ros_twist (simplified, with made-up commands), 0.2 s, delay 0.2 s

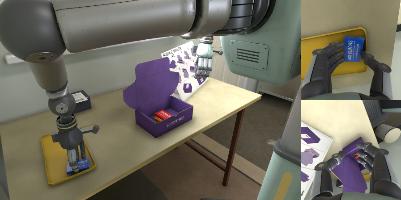R 385 -119 205, 0 18 -98, -86 51 9, 30, tips 0 -25 145, 23 23 147, 0 23 146, -23 23 147. L 396 515 29, -1 1 -100, -92 38 1, 40, tips 0 34 145, 23 -24 146, 0 -23 146, -23 -23 146. Base. Camera -186 631 544, 70 -55 -46, -62 -78 -2

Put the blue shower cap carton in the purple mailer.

right_twist: {linear: {x: 0.000, y: 0.000, z: 0.000}, angular: {x: 0.00, y: 0.00, z: 0.00}}
right_gripper: {position: 0.030}
right_thumb: {thumb_x: 0.000, thumb_y: 0.000, thumb_z: 0.000}
right_index: {index_x: 0.000, index_y: 0.000, index_z: 0.000}
right_middle: {middle_x: 0.000, middle_y: 0.000, middle_z: 0.000}
right_ring: {ring_x: 0.000, ring_y: 0.000, ring_z: 0.000}
left_twist: {linear: {x: 0.027, y: 0.000, z: -0.002}, angular: {x: 0.00, y: 0.00, z: 0.00}}
left_gripper: {position: 0.023}
left_thumb: {thumb_x: 0.000, thumb_y: 0.000, thumb_z: 0.000}
left_index: {index_x: 0.000, index_y: 0.000, index_z: 0.000}
left_middle: {middle_x: 0.000, middle_y: 0.000, middle_z: 0.000}
left_ring: {ring_x: 0.000, ring_y: 0.000, ring_z: 0.000}
cmd_vel: {linear: {x: 0.000, y: 0.000}, angular: {z: 0.00}}
